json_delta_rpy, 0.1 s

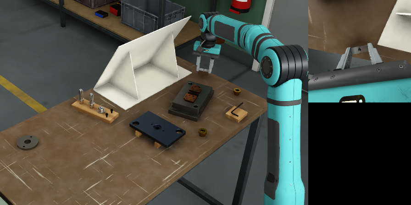R 651 -488 860, 0 0 -100, 95 32 0, 43. Camera -39 1036 1831, 43 -70 -58, -83 -56 6

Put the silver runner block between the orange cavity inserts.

{"arm": {"position": {"x": -14.5, "y": 12.0, "z": 9.6}, "rotation": {"roll": 0.0, "pitch": 0.0, "yaw": -0.5}, "grip": 0.31}}
